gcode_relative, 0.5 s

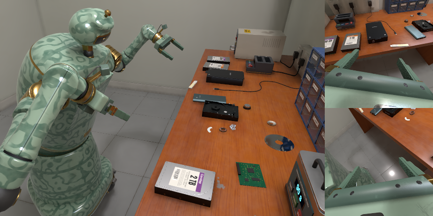R 429 -201 133, 27 66 -70, 88 -47 -10, 110. L 480 505 122, 86 -16 -49, -30 -92 -24, 110. Camera 747 -783 501, -23 84 -49, 96 26 1

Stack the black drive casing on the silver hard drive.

T1 G91 G1 X38.9 Y33.2 Z-8.9 A-3.1 B6.1 C-5.8 S110.0
T2 G91 G1 X-0.2 Y-0.3 Z-0.1
